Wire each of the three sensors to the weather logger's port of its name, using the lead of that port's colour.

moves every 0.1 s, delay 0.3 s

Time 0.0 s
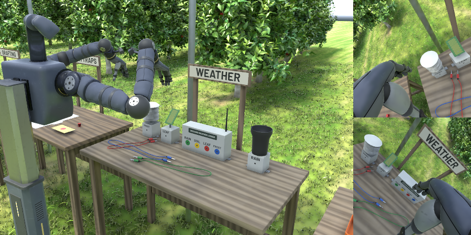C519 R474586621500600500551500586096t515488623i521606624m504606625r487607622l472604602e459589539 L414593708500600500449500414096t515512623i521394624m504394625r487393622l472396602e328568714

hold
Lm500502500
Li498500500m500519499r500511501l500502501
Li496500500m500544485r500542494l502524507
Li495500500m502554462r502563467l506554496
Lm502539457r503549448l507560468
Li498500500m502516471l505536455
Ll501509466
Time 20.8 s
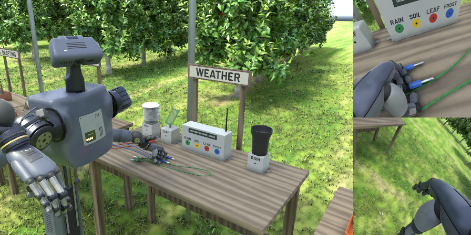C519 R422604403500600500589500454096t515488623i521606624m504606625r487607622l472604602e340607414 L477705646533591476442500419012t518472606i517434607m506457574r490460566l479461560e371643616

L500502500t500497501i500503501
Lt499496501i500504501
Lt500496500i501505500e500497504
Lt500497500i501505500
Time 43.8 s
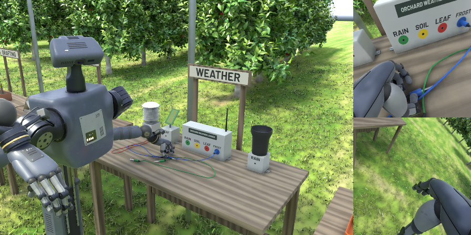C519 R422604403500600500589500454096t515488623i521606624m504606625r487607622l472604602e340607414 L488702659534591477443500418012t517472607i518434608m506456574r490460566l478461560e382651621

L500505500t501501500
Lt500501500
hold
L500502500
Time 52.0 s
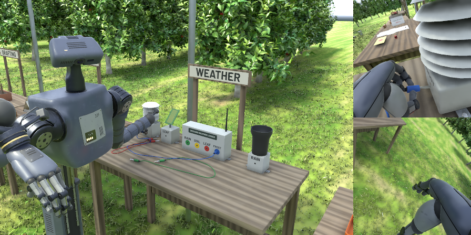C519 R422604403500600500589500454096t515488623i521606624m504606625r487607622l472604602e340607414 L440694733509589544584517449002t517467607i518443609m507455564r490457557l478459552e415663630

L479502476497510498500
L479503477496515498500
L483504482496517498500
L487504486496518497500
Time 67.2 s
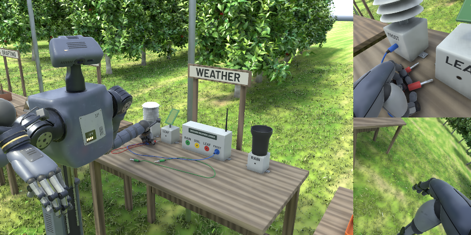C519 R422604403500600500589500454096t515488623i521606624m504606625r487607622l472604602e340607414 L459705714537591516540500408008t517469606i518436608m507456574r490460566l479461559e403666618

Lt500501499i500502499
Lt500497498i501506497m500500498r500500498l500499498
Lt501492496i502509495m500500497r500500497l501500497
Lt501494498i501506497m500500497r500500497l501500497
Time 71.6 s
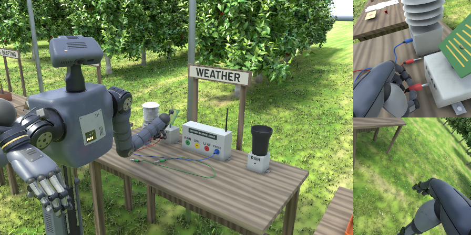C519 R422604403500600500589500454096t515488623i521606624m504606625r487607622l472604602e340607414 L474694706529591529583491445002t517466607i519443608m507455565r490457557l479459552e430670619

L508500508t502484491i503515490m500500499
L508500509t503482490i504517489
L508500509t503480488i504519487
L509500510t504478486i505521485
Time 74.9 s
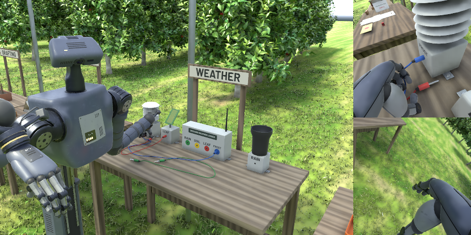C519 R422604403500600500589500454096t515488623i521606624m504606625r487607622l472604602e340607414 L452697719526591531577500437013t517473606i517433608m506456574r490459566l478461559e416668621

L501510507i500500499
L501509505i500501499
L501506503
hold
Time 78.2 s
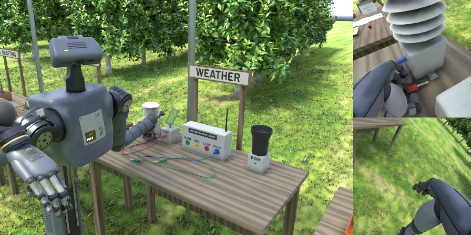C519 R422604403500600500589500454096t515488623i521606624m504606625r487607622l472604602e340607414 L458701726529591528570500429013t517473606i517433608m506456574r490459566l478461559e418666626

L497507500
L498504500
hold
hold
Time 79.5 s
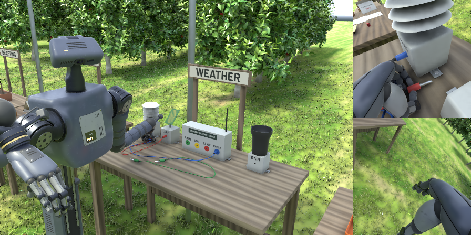C519 R422604403500600500589500454096t515488623i521606624m504606625r487607622l472604602e340607414 L456705727529591528570500429003t518468607i519442608m506456574r490459566l478461559e417666625

Lt500492497i501507497m500500497l501500497
Lt500492496i501508496m500500497r500500497
Lt500495498i500506498m500500497r499500497l501500497
Lt500494497i501506497m500500497
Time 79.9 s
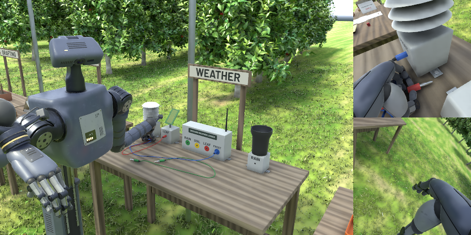C519 R422604403500600500589500454096t515488623i521606624m504606625r487607622l472604602e340607414 L456705726529591528570500429002t518467606i519443607m506456571r491459564l479461557e417666625

Lt501493497i502507496m500500497r500500497l500500498
Lt501492496i502508495m500500497l500500498
Lt501495498i501506497m500500497r500499497l500499498
L499498496t500496498i500505498m500500497r500499497
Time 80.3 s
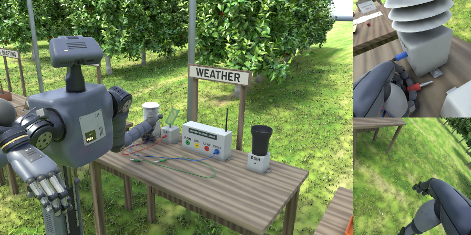C519 R422604403500600500589500454096t515488623i521606624m504606625r487607622l472604602e340607414 L456705726529591528570500429002t518466606i519443608m507456567r490460560l479461554e417666625

L497494489t500497499i500504499m500499498l500499499e491502493
L493488481r500499499l500499499e485503487
L488484474i501505497l500499500
L492480470i501505497m500500501
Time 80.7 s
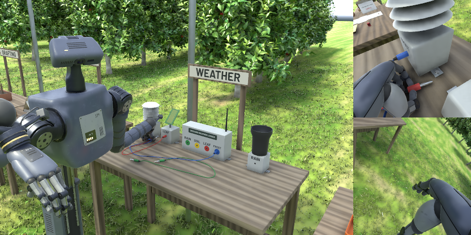C519 R422604403500600500589500454096t515488623i521606624m504606625r487607622l472604602e340607414 L455704724529591528570500429002t518466606i518442608m507456563r490459557l479460552e416667624

L504476468500499500500t500496498i501506497
L518474468t500495497i501506497r499499499l500499500
L528474470499499499500t500494496i501507496m500500499l500499499
L534475471499498499500t501493496e518504500
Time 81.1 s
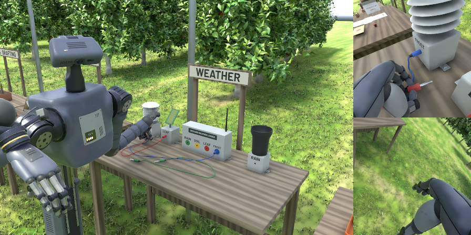C519 R422604403500600500589500454096t515488623i521606624m504606625r487607622l472604602e340607414 L453695712529591529571500429003t518467607i519443608m507455564r490458557l478459552e411669616

L536476471499498499500t501492496i502509495
L536479469498498499500
L538482468t501495498i501507497
L539487467499498499500t501497499i501505498e528503498
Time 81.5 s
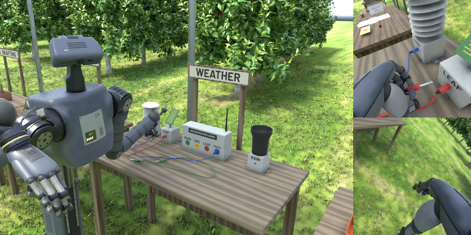C519 R422604403500600500589500454096t515488623i521606624m504606625r487607622l472604602e340607414 L466685699530591529572499431002t517466606i518443608m507455563r490457556l478458551e418671614

L539492467499498499500e527502497
L539496467499498499500t501496498i501506497e530503492
L539499468499498499500e540505478
L539502468499498499500m500500501r500500501l501501501e546505465
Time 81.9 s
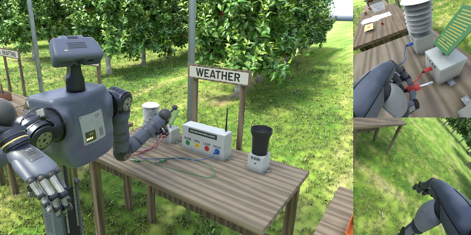C519 R422604403500600500589500454096t515488623i521606624m504606625r487607622l472604602e340607414 L483679685530591528574496433002t517466606i519443608m507455563r490457556l478458551e430673613

L540505466499498499500e540502468
L539508466499498499500e529499477
L537512468499498499500e524497481
L537515469499498499500e522496481
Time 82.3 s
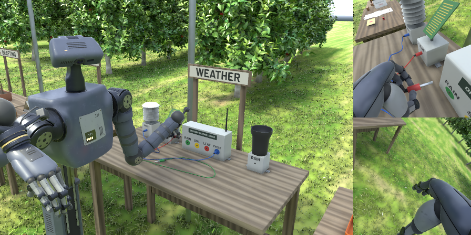C519 R422604403500600500589500454096t515488623i521606624m504606625r487607622l472604602e340607414 L500679671530591528576495436002t517466606i518443608m507455564r490457557l478459552e447674601

L537518469499498499500e521496481
L536519472499498499500e520495483
L535520477499499499500
L530518487499499499500
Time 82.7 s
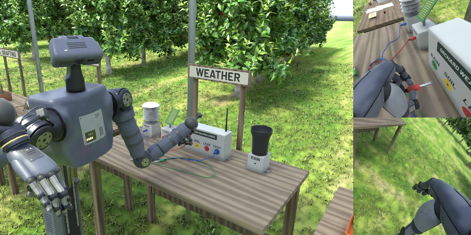C519 R422604403500600500589500454096t515488623i521606624m504606625r487607622l472604602e340607414 L517685657530591528578493438002t517466606i518443608m507455564r490457557l479459552e457673593

L522514499
L513508505t501495498i501507497r500500499
L505504504t501496498i501505497
hold
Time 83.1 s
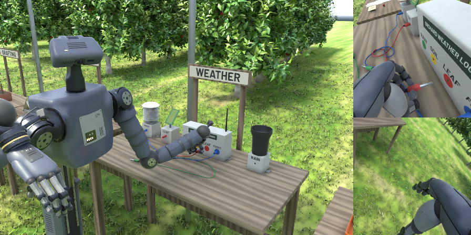C519 R422604403500600500589500454096t515488623i521606624m504606625r487607622l472604602e340607414 L530693651531591528579492440002t517466606i518443608m507455564r490457557l479459552e465670589

hold
Lt500496498i501505498
hold
L502500503500499500500
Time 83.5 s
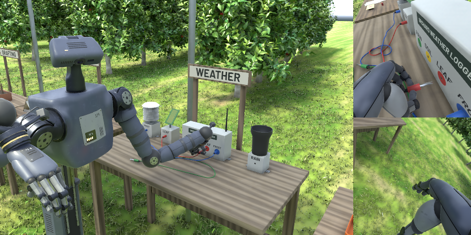C519 R422604403500600500589500454096t515488623i521606624m504606625r487607622l472604602e340607414 L531694652531591528579491440002t517466606i519443608m507455564r490457557l479459552e466670590

L506500507500496500500
L509499510500495500500
L509500509
L507500509500499500500
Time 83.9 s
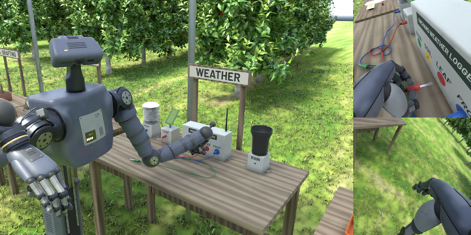C519 R422604403500600500589500454096t515488623i521606624m504606625r487607622l472604602e340607414 L532694654530591529581491442002t517466606i519442609m507455564r490457557l479459552e468669591

L506500508
L504499506
hold
L501500500
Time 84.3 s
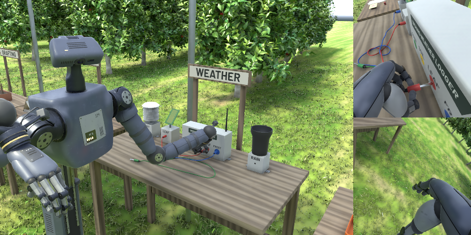C519 R422604403500600500589500454096t515488623i521606624m504606625r487607622l472604602e340607414 L535694657529591529582492444002t517466606i519442609m507455564r490457557l479459552e472666593

hold
hold
hold
L501500500t501493497i501508496m500500501r500500501
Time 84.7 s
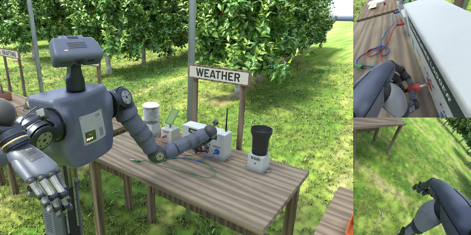C519 R422604403500600500589500454096t515488623i521606624m504606625r487607622l472604602e340607414 L536694658529591529582492444002t517466606i519442609m507455564r490457557l479459552e473666594

L502500501t502489494i502512493
L504500503t502488494i502513493m500500499r500499500
L506500506r500499499l500499499
L507500508t502487494i501513492
L508499508t502485492i497516488r500500499
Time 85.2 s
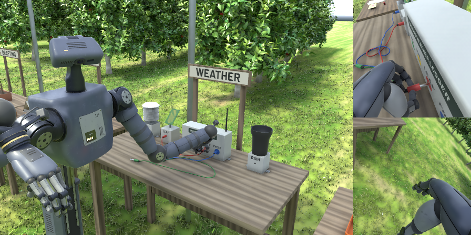C519 R422604403500600500589500454096t515488623i521606624m504606625r487607622l472604602e340607414 L536694658529591529582492444002t517466606i519443608m507455565r490458558l479459552e473665594

L508499508t503483491i499518487
L508500509t506481489i505520486
L508500510t506479488i505522485
L509500511t507477486i506523482
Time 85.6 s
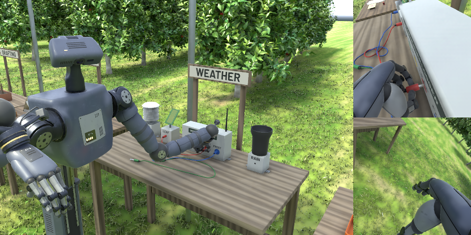C519 R422604403500600500589500454096t515488623i521606624m504606625r487607622l472604602e340607414 L538694661529591529583492444001t515465605i518443608m507455563r490457556l478458551e476663596

hold
L505500505
hold
hold
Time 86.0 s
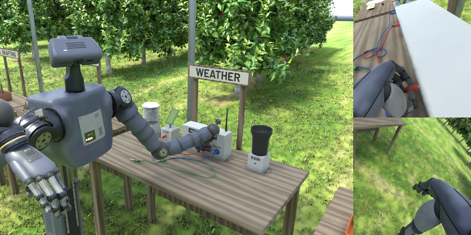C519 R422604403500600500589500454096t515488623i521606624m504606625r487607622l472604602e340607414 L540694663529591529583492444000t514464605i518443608m507455563r490457556l478458551e478662597

hold
L502500502t504488494i503513493
L499500499t500501500i500501500
L499500499t500501500i500499500
L499499499t500503499i500498499
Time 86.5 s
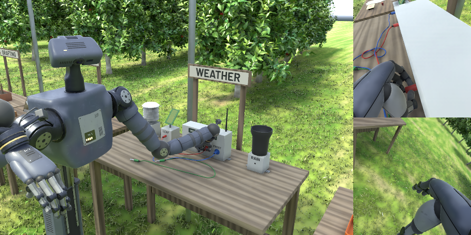C519 R422604403500600500589500454096t515488623i521606624m504606625r487607622l472604602e340607414 L540694663529591529583491444000t514464605i518443608m507455563r490457556l478458551e477662597

L496491496t500504501i500497499
L493481492t500507500i499492499m500501503r500501502l500501501
L489474488t502505501m500501506r500500504l500500503e499502487
L486472483i499496500m500501507r500501504l500501503e501502475
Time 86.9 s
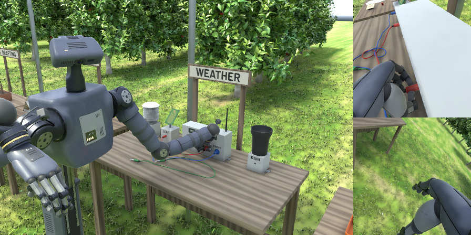C519 R422604403500600500589500454096t515488623i521606624m504606625r487607622l472604602e340607414 L540693663529591529582491444005t514467605i518440608m507455563r490457556l478458551e476663596

L480472475t502500500m500500506l501502506e498503468
L475471469m500500505r500503504
L473470466t501500500r500502504l500500503e491505470
L473470466r500501504l500500502e496499460
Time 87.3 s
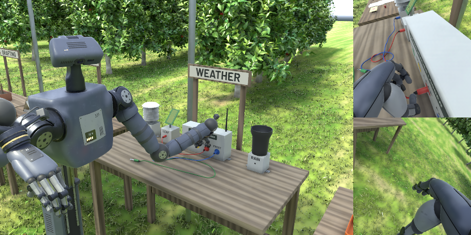C519 R422604403500600500589500454096t515488623i521606624m504606625r487607622l472604602e340607414 L535682656530591529582491444013t516473606i517433608m507457570r490458560l478459554e476664587

L474471467e500493452
L476473469e498493461
L481479475e495497479
L487485483e494502496
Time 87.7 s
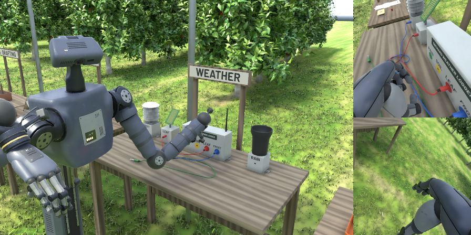C519 R422604403500600500589500454096t515488623i521606624m504606625r487607622l472604602e340607414 L523669642530591529582491444013t517473606i517433608m507457574r490460565l478460559e473664570

L493493493e497503502
Le499501502
L501500500
hold
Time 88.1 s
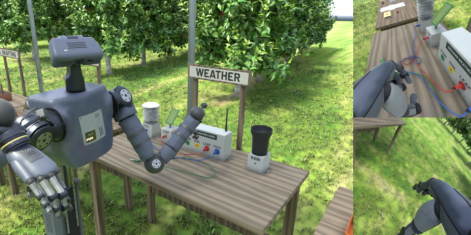C519 R422604403500600500589500454096t515488623i521606624m504606625r487607622l472604602e340607414 L516661632530591529582491444013t517473606i517433608m507457574r490460566l478461559e471664565

hold
hold
hold
L500500501
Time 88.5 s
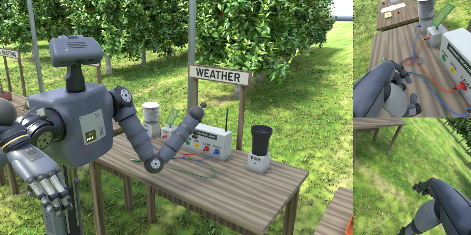C519 R422604403500600500589500454096t515488623i521606624m504606625r487607622l472604602e340607414 L516661632529591529582492444013t517473606i517433608m507457574r490460566l478461559e471664566

L500501503501501500500
L500501504502502500500
L501500506503502500500
L501500508503503500500
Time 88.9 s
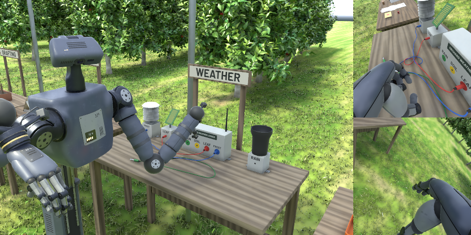C519 R422604403500600500589500454096t515488623i521606624m504606625r487607622l472604602e340607414 L516661632530591530582492443013t517473606i517433608m507457574r490460566l478461559e471664566

L501501509504504501500e496503500
L501501511505505501500e495503499
L502501512506506501500e493504501
L502500513507507501500e491505503
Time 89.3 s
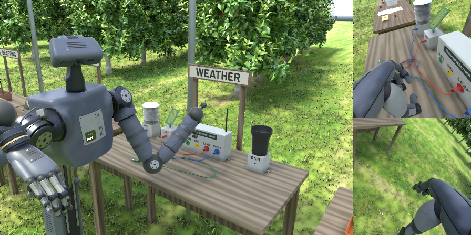C519 R422604403500600500589500454096t515488623i521606624m504606625r487607622l472604602e340607414 L516661636530589533579495439013t517473606i517433608m507457574r490460566l478461559e469666567

L503500514508507501500e491506504
L503500515509508502500e490506504
L503499516509509502500e489506504
L504498517510509502500e488506505
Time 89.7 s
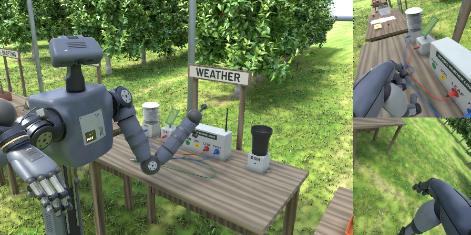C519 R422604403500600500589500454096t515488623i521606624m504606625r487607622l472604602e340607414 L517661641532586539573503432013t517473606i517433608m507457574r490460566l478461559e466668568

L504497517511510502500e487506505
L504497517512511502500e486507505
L505496517513511503500e485507506
L506495517513512503500e484507507
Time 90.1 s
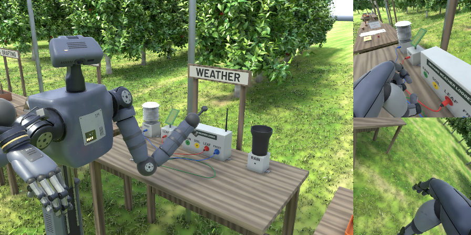C519 R422604403500600500589500454096t515488623i521606624m504606625r487607622l472604602e340607414 L519660649535581546563516424013t517473606i517433608m507457574r490460566l478461559e461670570

L506494516514513503500e483506507
L505493515515513504500e481507507
L506492513515514504500e481506508
L507491511516515504500e480506508
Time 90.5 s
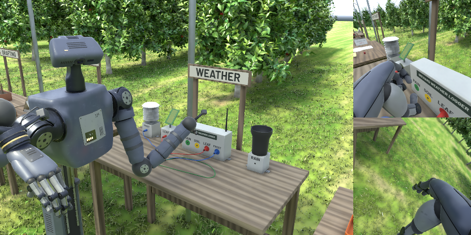C519 R422604403500600500589500454096t515488623i521606624m504606625r487607622l472604602e340607414 L521658657540573554547534419013t517473606i517433608m507457574r490460566l478461559e455673573

L506490510517515504500e479506508
L506490507518515505500e478505509
L506490504518516505500e477504509
L506489502519516505500e476503510
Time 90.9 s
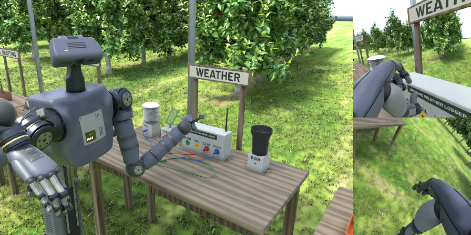C519 R422604403500600500589500454096t515488623i521606624m504606625r487607622l472604602e340607414 L525653662548563561526556422013t517473606i517433608m507457574r490460566l478461559e446676576

L506489499520517505500e476503510
L505489496521517506500e475502510
L503489492521517506500e474501511
L502489488521518505500e473500511
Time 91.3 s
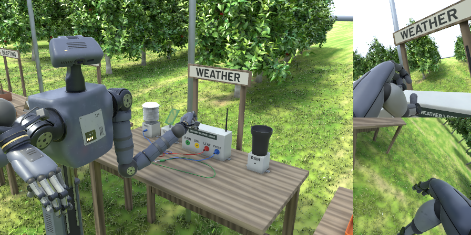C519 R422604403500600500589500454096t515488623i521606624m504606625r487607622l472604602e340607414 L528648663559550564503578437013t517473606i517433608m507457574r490460566l478461559e436677580

L500491485522519505500e473499511
L498492482523519505500e473498511
L495493479523519505500
L492495475523520504500e473496511
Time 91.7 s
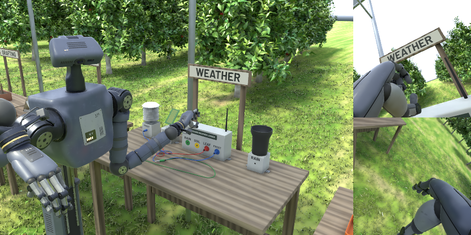C519 R422604403500600500589500454096t515488623i521606624m504606625r487607622l472604602e340607414 L529643658571535560482593467013t517473606i517433608m507457574r490460566l478461559e425677585

L490497472523521504500e474495510
L488498470523521503500e475494512
L487500467522523502500e477493514
L486502466519525502500e481493516
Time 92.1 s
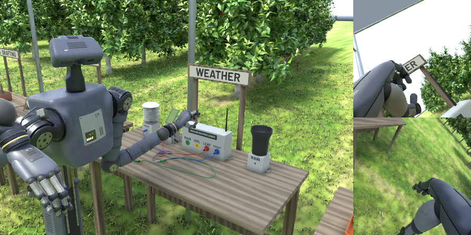C519 R422604403500600500589500454096t515488623i521606624m504606625r487607622l472604602e340607414 L526640647585522547471595508013t517473606i517433608m507457574r490460566l478461559e413676589

L487506465515528502500e488494519
L492510464509532504500e498496523
L500514465500537508500e513499528
L511515467492539514500e530501533
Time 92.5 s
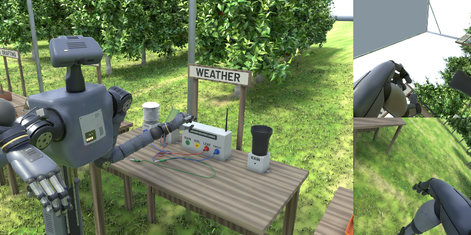C519 R422604403500600500589500454096t515488623i521606624m504606625r487607622l472604602e340607414 L521641631597515519478587544013t517473606i517433608m507457574r490460566l478461559e404673596

L521511471488537519500e543501535
L527505474488533523500e550498536
L528498473492531524500e553492537
L526492471498529524500e553486539
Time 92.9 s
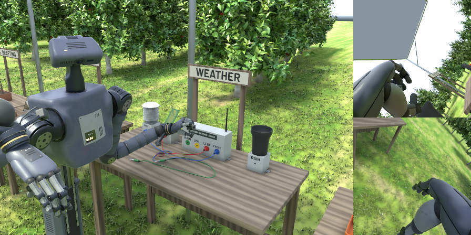C519 R422604403500600500589500454096t515488623i521606624m504606625r487607622l472604602e340607414 L524647615588531465488588546013t517473606i517433608m507457574r490460566l478461559e415673608

L520490469505526522500e549479539
L513492467511524520500e544474538
L506495468516523518500
L501500472519521516500
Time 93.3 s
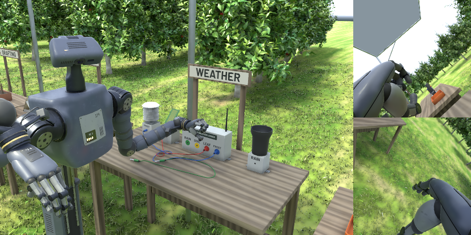C519 R422604403500600500589500454096t515488623i521606624m504606625r487607622l472604602e340607414 L534646601550554432478584550013t517473606i517433608m507457574r490460566l478461559e437667625

L497504479522519516500
L494507487524516517500
L492509495526513517500
L491510504527510517500e525452524
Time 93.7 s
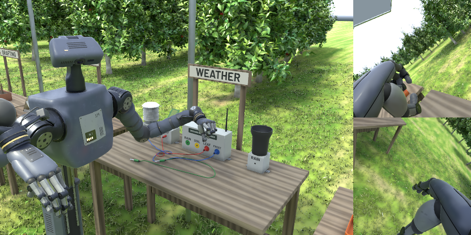C519 R422604403500600500589500454096t515488623i521606624m504606625r487607622l472604602e340607414 L534647589511580441479560577013t517473606i517433608m507457574r490460566l478461559e454652640

L490509513528507517500e522448522
L490508522529504516500e520448518
L490505529530501515500e517448514
L490501534531499515500e516446510
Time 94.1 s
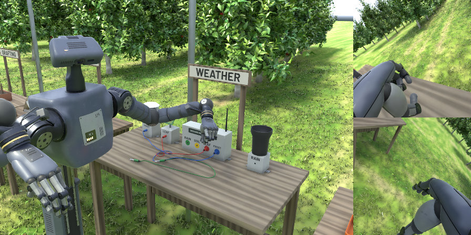C519 R422604403500600500589500454096t515488623i521606624m504606625r487607622l472604602e340607414 L528652592480596478483519597013t517473606i517433608m507457574r490460566l478461559e465631651

L490498538530498514500e513444507
L488496541528498513500e509447504
L484495539523499513500e505450503
Re500500500 L481497534516501512500e502456500
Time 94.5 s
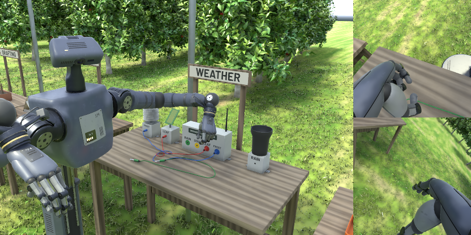C519 R422604403500600500589500454096t515488623i521606624m504606625r487607622l472604602e340607414 L523653608458588521484470594013t517473606i517433608m507457574r490460566l478461559e472608656

L479501526507504511500
L479504519499505510500
L478509514493506510500
L479510511489505508500
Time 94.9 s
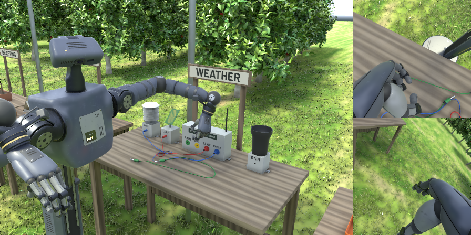C519 R422604403500600500589500454096t515488623i521606624m504606625r487607622l472604602e340607414 L515651623444572541493446584013t517473606i517433608m507457574r490460566l478461559e473588656

L479511509487503506500
L480511508486501505500
L481510507487500503500
L483508508488499501500
